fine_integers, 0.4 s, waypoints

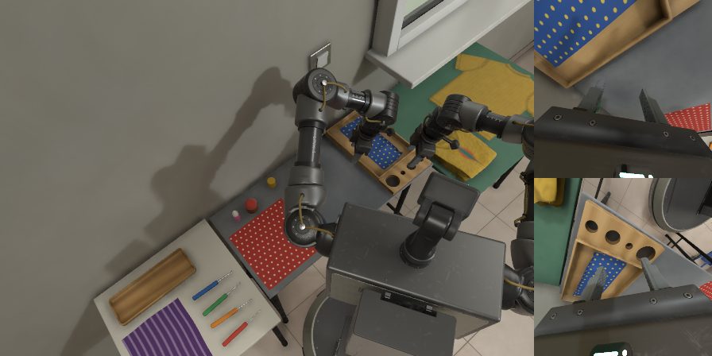R 544 24 893, -5 25 -97, -98 -19 0, 62. L 505 220 893, -5 25 -97, -98 -19 0, 62. Base. Camera -285 117 2083, 43 27 -86, 34 -93 -12
54419,2361,89324,-22892,18828,2958,6184,50542,21981,89344,-22875,18855,2927,6175,0,0,0

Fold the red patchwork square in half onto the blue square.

54383,2359,89371,-22817,18899,2939,6184,50587,21920,89311,-22866,18867,2928,6175,-319,-3,178
